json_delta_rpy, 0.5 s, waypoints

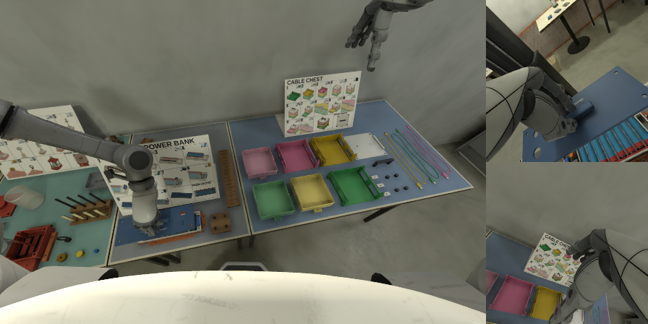R 630 -293 555, 0 0 -100, 100 0 0, 104, tips 9 -10 133, 25 112 135, 6 113 135, -11 113 131. L 301 293 179, 0 1 -100, 98 21 0, 9, tips 16 -37 134, 25 -63 136, 7 -62 135, -11 -47 60. Base. Camera 128 1 785, 57 1 -82, 1 -100 0

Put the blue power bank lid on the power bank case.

{"right": {"position": {"x": -0.3, "y": -0.3, "z": -0.1}, "thumb": {"thumb_x": 0.0, "thumb_y": 0.1, "thumb_z": 0.0}, "middle": {"middle_x": 0.1, "middle_y": 0.0, "middle_z": 0.0}}, "left": {"position": {"x": -0.4, "y": -0.3, "z": -91.1}, "rotation": {"roll": -0.3, "pitch": -0.3, "yaw": 0.0}, "grip": 0.00, "thumb": {"thumb_x": 0.0, "thumb_y": -11.7, "thumb_z": -3.1}, "index": {"index_x": -0.9, "index_y": 5.4, "index_z": -2.1}, "middle": {"middle_x": -0.5, "middle_y": 5.6, "middle_z": -2.4}, "ring": {"ring_x": 0.0, "ring_y": 0.7, "ring_z": 0.1}}, "base": {"forward": -0.1, "left": 0.1, "turn_left": 0.0}}
